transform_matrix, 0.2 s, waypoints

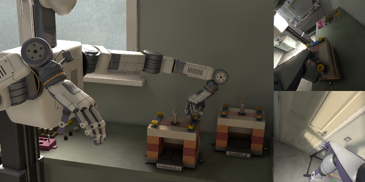R 420 -381 491, 0 0 -100, 100 0 0, 96, tips 15 -12 123, 21 106 124, 4 106 125, -13 107 122, -28 104 102. L 443 580 209, 0 0 -100, 87 48 0, 20, tips 14 -29 124, 24 -64 125, 6 -64 125, -10 -43 56, -22 -41 51. Base. Camera 929 -1181 896, -39 87 -30, 91 41 0
right matrix: 0.001 1.000 -0.001 0.420 1.000 -0.001 0.001 -0.381 0.001 -0.001 -1.000 0.491; gripper: 0.096; thumb: 0.015 -0.012 0.123; index: 0.021 0.106 0.124; middle: 0.004 0.106 0.125; ring: -0.013 0.107 0.122; little: -0.028 0.104 0.102
left matrix: -0.484 0.875 0.004 0.443 0.875 0.484 -0.001 0.580 -0.003 0.003 -1.000 0.209; gripper: 0.020; thumb: 0.014 -0.029 0.124; index: 0.024 -0.064 0.125; middle: 0.006 -0.064 0.125; ring: -0.010 -0.043 0.056; little: -0.022 -0.041 0.051
base: 0.000 0.000 0.000

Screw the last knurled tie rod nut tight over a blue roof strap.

left matrix: -0.522 0.853 0.004 0.443 0.853 0.522 -0.001 0.579 -0.003 0.003 -1.000 0.209; gripper: 0.005; thumb: 0.014 -0.036 0.122; index: 0.023 -0.060 0.124; middle: 0.006 -0.061 0.124; ring: -0.011 -0.042 0.056; little: -0.021 -0.041 0.052
